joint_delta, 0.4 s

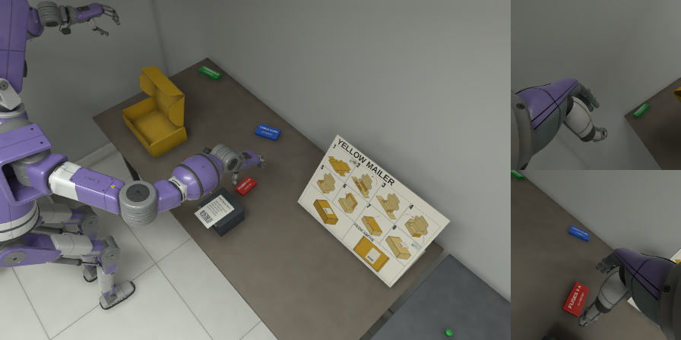R joints 105 65 -89 73 87 -42 2, 610 -424 901, 1 0 -100, 99 12 1, 96, tips 15 -10 123, 21 103 125, 4 103 126, -12 104 122. L joints 71 81 -30 120 53 -50 41, 556 329 1121, 50 -4 -87, -86 7 -50, 45, tips 15 -17 124, 21 -77 125, 4 -77 126, -13 -77 121. Torso joints 422. Base. Camera 114 -1058 2026, 38 45 -81, 76 -65 0

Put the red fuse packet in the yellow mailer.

R477493500491501523494500t500500501i500501500m500500500r500500500 L500499500500500499500499t500501500i500501500m500501500r500499500 B500500500
